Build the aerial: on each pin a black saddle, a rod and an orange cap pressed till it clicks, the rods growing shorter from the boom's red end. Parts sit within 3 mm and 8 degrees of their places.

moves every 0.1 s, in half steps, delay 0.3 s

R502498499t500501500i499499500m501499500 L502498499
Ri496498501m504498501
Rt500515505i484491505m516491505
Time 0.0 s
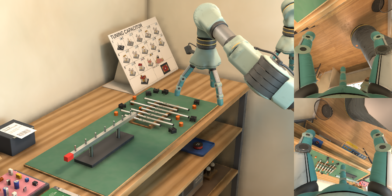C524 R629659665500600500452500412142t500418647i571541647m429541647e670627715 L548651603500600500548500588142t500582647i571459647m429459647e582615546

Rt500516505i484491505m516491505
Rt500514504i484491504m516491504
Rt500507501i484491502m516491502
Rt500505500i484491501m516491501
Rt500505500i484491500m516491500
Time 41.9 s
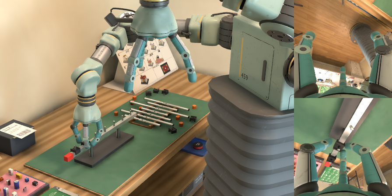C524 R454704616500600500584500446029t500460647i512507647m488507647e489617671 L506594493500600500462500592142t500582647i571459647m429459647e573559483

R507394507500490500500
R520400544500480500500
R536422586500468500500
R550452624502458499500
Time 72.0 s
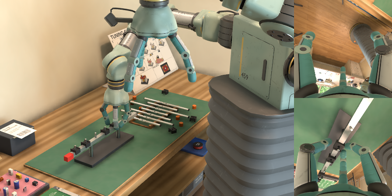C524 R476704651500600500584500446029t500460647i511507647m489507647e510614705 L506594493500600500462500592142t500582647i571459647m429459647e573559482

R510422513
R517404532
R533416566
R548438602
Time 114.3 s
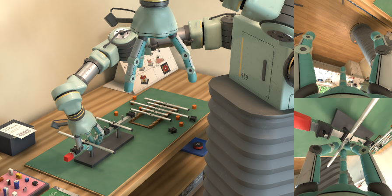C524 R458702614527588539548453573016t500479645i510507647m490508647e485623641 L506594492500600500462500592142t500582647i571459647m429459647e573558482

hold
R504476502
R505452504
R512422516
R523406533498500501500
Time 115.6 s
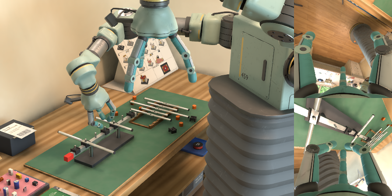C524 R469688631525589537549455575020t500473646i512507647m489507647e488612667 L506594492500600500462500592142t500582647i571459647m429459647e573558482

R591528637495498503500
R590532635495500503500
R590534635495500503500
R590536635495500503500
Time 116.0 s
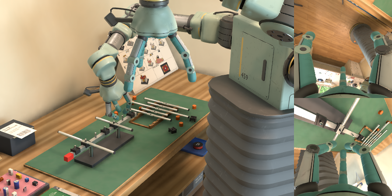C524 R481691652523591535550458576020t500473646i512507647m489507647e499613691 L506594493500600500462500592142t500582647i571459647m429459647e573559483

R589538633495498503500
R589540633495498503500
R589542631495498503500
R585544628493500504500
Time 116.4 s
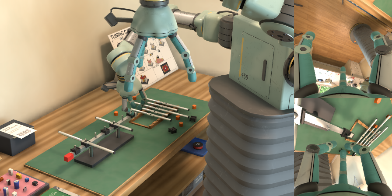C524 R494696672521592532550462578020t500473646i512507647m489507647e516615710 L506594493500600500462500592142t500582647i571459647m429459647e573559483

R575548611
R561548592495500503500
R540544558
R522536531
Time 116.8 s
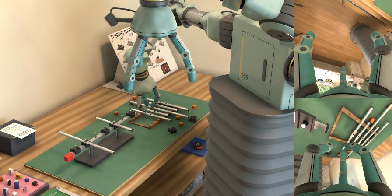C524 R507703692519594529550465579020t500473646i512507647m489507647e536616724 L506594493500600500462500592142t500582647i571459647m429459647e572559483

R510526513
R504516502
hold
hold
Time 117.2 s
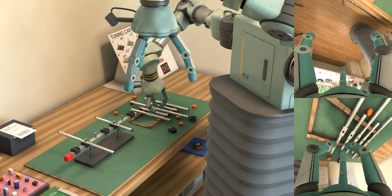C524 R514710704518595527550467580020t500473646i512507647m489507647e547616728 L506594493500600500462500592142t500582647i571459647m429459647e572559483

hold
hold
hold
hold
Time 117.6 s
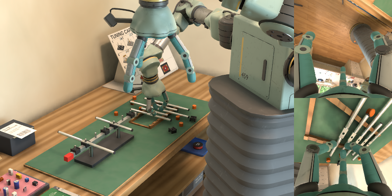C524 R514712704518595527550467580020t500473646i512507647m489507647e546616728 L506595493500600500462500592142t500582647i571459647m429459647e572559483

hold
hold
hold
R502496496
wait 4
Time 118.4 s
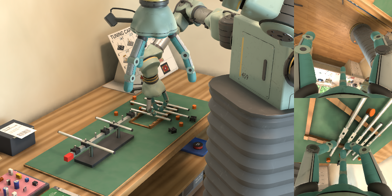C524 R515712704518595527550467580020t500473646i512507647m489507647e546616728 L506594493500600500462500592142t500582647i571459647m429459647e572559483

Ri497498500m503498500
hold
hold
hold
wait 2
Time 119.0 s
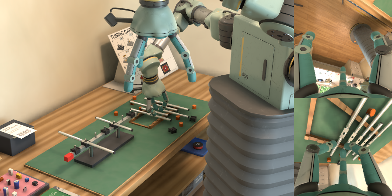C524 R514712704518595527550467580018t500473646i510506647m490506647e546616728 L506594493500600500462500592142t500582647i571459647m429459647e572559483

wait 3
R504502502501498502500
R505506504
R506510506
R507514503
R504520500
R503526498
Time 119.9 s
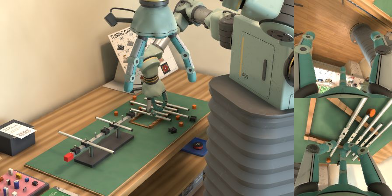C524 R515713704517595528550467580016t500473646i509505647m492505647e546616728 L506594493500600500462500592142t500582647i571459647m429459647e572559483

R501522497
R500516496
R501508497
hold
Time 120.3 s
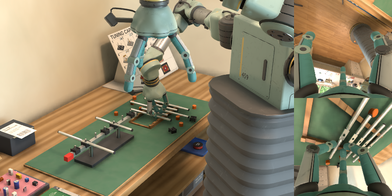C524 R515716705517594528550467580016t500473646i509505647m492505647e544616727 L506594493500600500462500592142t500582647i571459647m429459647e572559483

hold
hold
Rt500503502i498499500m501499500
hold
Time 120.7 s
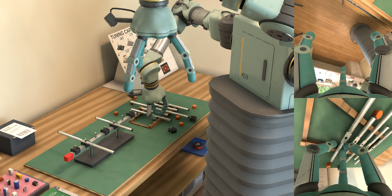C524 R515718705517594528550467580016t500473646i509505647m492505647e542617726 L506594493500600500462500592142t500582647i571459647m429459647e572559483

hold
Rt500505500
Rt500506500
Rt500506499
Rt500507499
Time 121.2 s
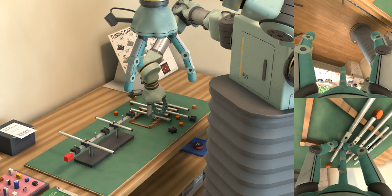C524 R515718705517595528550467580012t500476648i507504647m492505647e542617726 L506594493500600500462500592142t500582647i571459647m429459647e572559483

Rt500508497m501499499
Rt500509497i499499499m502498498
Rt500510496i499498498m502497498
Rt500510496i499496498m503495498
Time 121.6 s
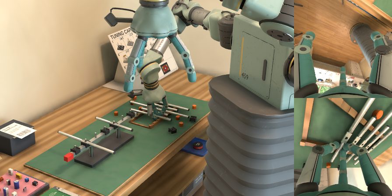C524 R515718705517595528550467580009t500481648i507505647m492505647e542617726 L506594493500600500462500592142t500582647i571459647m429459647e572559483

Rt500510495i498494498m503493497
Rt500511495i498493498m503492497
hold
R502494499
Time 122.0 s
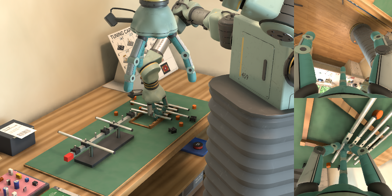C524 R515718705517595528550467580008t500484647i508506647m493506647e542617726 L506594493500600500462500592142t500582647i571459647m429459647e572559483

R502476496
R498454492
R485430472
R470414448
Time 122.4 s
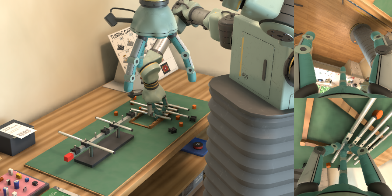C524 R515718705517595528550467580007t500485647i507506647m493506647e542617726 L506594493500600500462500592142t500582647i571459647m429459647e572559483

R453406419
R441404400502500499500
R431406387
R427410381502502499500
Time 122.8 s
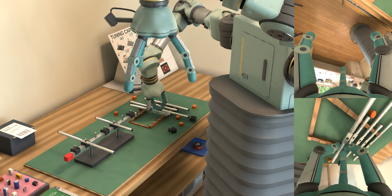C524 R513711702517595528550468580007t500485647i507506647m493506647e544616727 L506594493500600500462500592142t500582647i571459647m429459647e572559483

R427420376502502499500
R425428373e374486417
R422440369502502499500
R420452366
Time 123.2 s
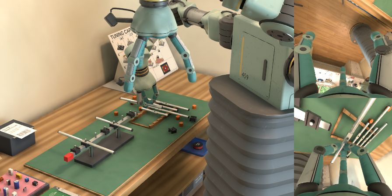C524 R503697686517594528550467580007t500485647i507506647m493506647e533616722 L506594493500600500462500592142t500582647i571459647m429459647e572559483

R418466362502502499500
R417480361502502499500
R416490359
R419502364
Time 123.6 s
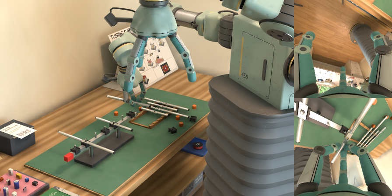C524 R491688667518594529551466579007t500485647i507506647m493506647e515614709 L506594493500600500462500592142t500582647i571459647m429459647e573558482

R439524392
R461544428500500500500
R482550462
R493544485
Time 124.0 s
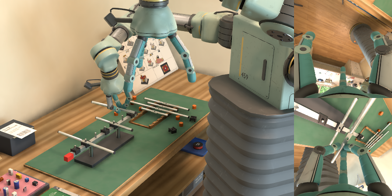C524 R478686647519594530551465578007t500485647i507506647m493506647e499614690 L506594493500600500462500592142t500582647i571459647m429459647e573558482

R500530496
R502518499
hold
hold
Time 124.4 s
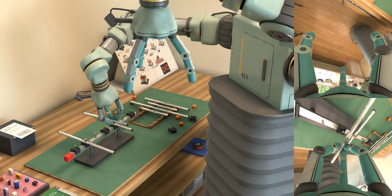C524 R473692637520593530551464578007t500485647i507506647m493506647e493618680 L506594492500600500462500592142t500582647i571459647m429459647e573558482

hold
hold
hold
hold
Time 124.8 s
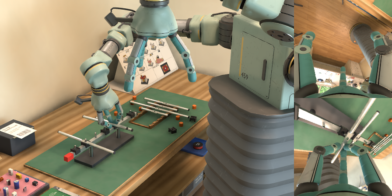C524 R472695637520594530551465578007t500485647i507506647m493506647e493619680 L506594493500600500462500592142t500582647i571459647m429459647e573558482

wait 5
R503504501
R504512502
R504516502
R504518500
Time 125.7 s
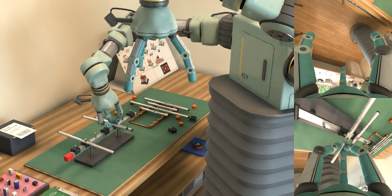C524 R472695637519594529551465578007t500485647i507506647m493506647e493619680 L506594493500600500462500592142t500582647i571459647m429459647e573558482

R504514500
R503512498
R503508501
R503506501
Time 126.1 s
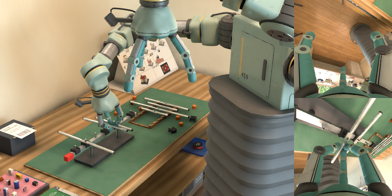C524 R473697637520594530551465578007t500485647i507506647m493506647e493620680 L506594493500600500462500592142t500582647i571459647m429459647e573558482

hold
hold
hold
R502498499
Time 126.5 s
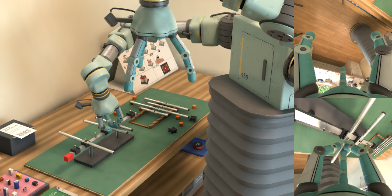C524 R473699637519594530551465578007t500485647i507506647m493506647e493622679 L506594493500600500462500592142t500582647i571459647m429459647e573558482

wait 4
R503502501
R503506501
R503510501
R504510500
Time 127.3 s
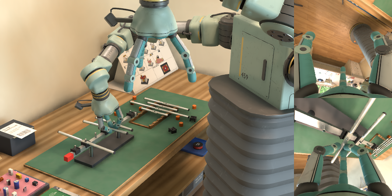C524 R473700637519594529551465578007t500485647i508506647m493506647e493622679 L506594493500600500462500592142t500582647i571459647m429459647e573558482

R503508498
R502506499
R502502499
hold
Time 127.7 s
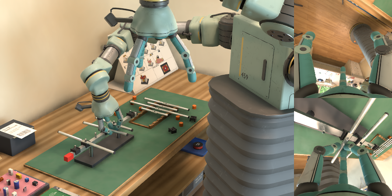C524 R473701638520594530551465578007t500485647i508506647m493506647e493623679 L506594493500600500462500592142t500582647i571459647m429459647e573558482

hold
Rt500497499i503502500m497502500
hold
Rt500496499
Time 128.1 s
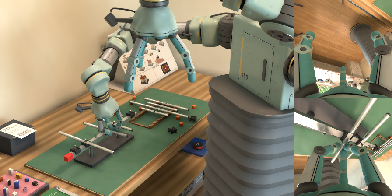C524 R473702637519594530551465578007t500485647i507506647m493506647e493623679 L506594493500600500462500592142t500582647i571459647m429459647e573558482

Rt500496499i503501500m497501500
Rt500496499
Rt500494500i501500500m499500500
Rt500494501i501499500m499499500
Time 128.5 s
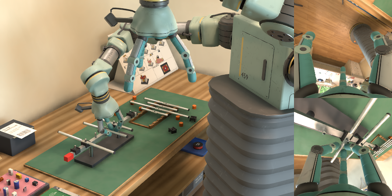C524 R473702637519594530551465578014t500481646i510508647m490508647e493623679 L506594493500600500462500592142t500582647i571459647m429459647e573558482

Ri500499500m500499500
hold
hold
R503476501
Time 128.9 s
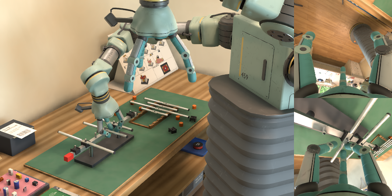C524 R473702637519594530551465578020t500474646i511508647m489507647e493623679 L506594493500600500462500592142t500582647i571459647m429459647e573558482

R504452502
R503416501
R507394507
R528406539m499500500
R551434576i501500500
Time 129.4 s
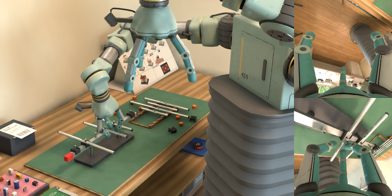C524 R473701637519594530551465578020t500473647i511507647m489507647e493622679 L506594493500600500462500592142t500582647i571459647m429459647e573558482

R573466612
R584486629500500500500
R588498636t500501500
R591506637
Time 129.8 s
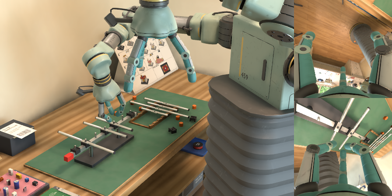C524 R475687641519594529551465579020t500473647i511507647m488507647e496614685 L506594492500600500462500592142t500582647i571459647m429459647e573558482

R590516635498500501500
R589526633
R587536632498498501500
R586544630
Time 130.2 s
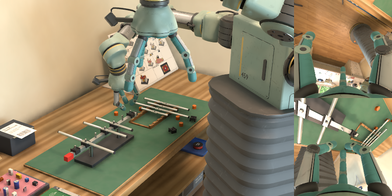C524 R487686661519594529551465579020t500474647i512507647m488507647e509613704 L506594493500600500462500592142t500582647i571459647m429459647e573558482

R585552628
R584560627
R582566623
R579570618
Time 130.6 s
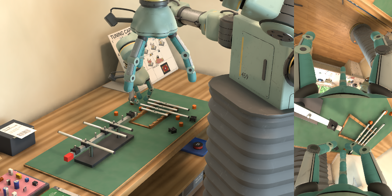C524 R500691681518594528551466579020t500474647i512507647m488507647e529615720 L506594493500600500462500592142t500582647i571459647m429459647e573558482

R569568601498498501500e586500525
R556566581
R537554553
R521542527
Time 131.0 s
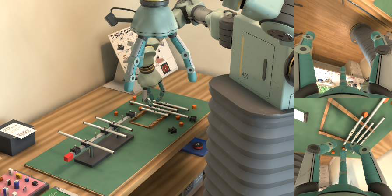C524 R512701700518594528551466579020t500474647i512507647m488507647e547615728 L506594493500600500462500592142t500582647i571459647m429459647e572559482

R509528511
R504516502
hold
hold
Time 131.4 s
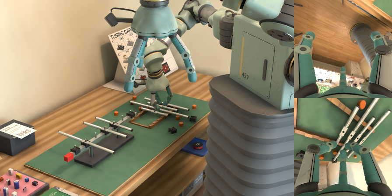C524 R519710711518594528550467580020t500474647i512507647m488507647e555615730 L506594493500600500462500592142t500582647i571459647m429459647e572559483

hold
hold
hold
hold
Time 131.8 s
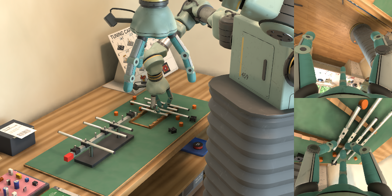C524 R519712711518594528550467580020t500474647i512507647m488507647e554615730 L506595493500600500462500592142t500582647i571459647m429459647e572559483

Ri497498500m503498500
hold
hold
Ri498499500
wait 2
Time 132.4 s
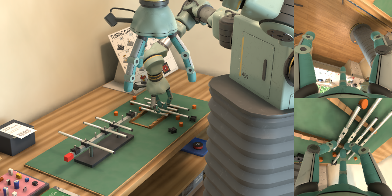C524 R519712711518594528550467580017t500474647i510506647m490506647e554615730 L506594493500600500462500592142t500582647i571459647m429459647e572559483

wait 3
R504508500
R505518501e482496497
R505526501e473496493
R505530501e469498491
R502524499e471500492
R501518497
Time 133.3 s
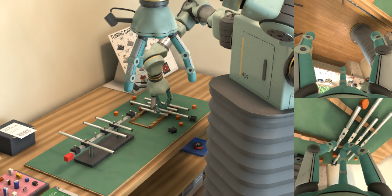C524 R519713711518595528550467580015t500474647i509505647m491505647e553615730 L506594493500600500462500592142t500582647i571459647m429459647e572559483

hold
hold
hold
hold
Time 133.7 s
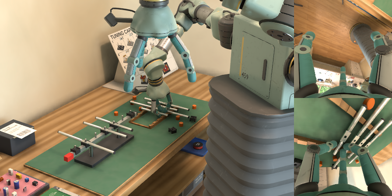C524 R519718711518594528550467580015t500474647i509505647m491505647e549615729 L506594493500600500462500592142t500582647i571459647m429459647e572559483

Rt500503501i498499500m502499500
hold
Rt500503501
Rt500504501
Rt500505500
